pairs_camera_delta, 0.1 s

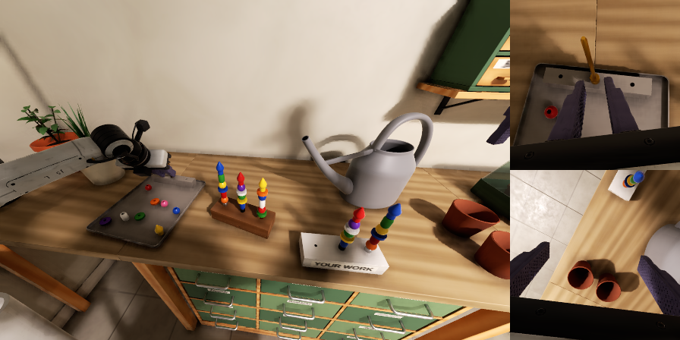R 418 -16 223, 0 82 57, -24 -56 80, 128. L -324 12 630, -2 29 96, 100 -2 2, 28. Base. Head 6 35. Camera 442, 0 -82 -57

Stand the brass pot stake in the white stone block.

R: position x=+0 y=+0 z=+0 | L: position x=+0 y=-4 z=+23 rotation rx=+0.1 ry=+0.0 rz=+0.0 | base forward=+0 left=+0 turn_left=+0.0
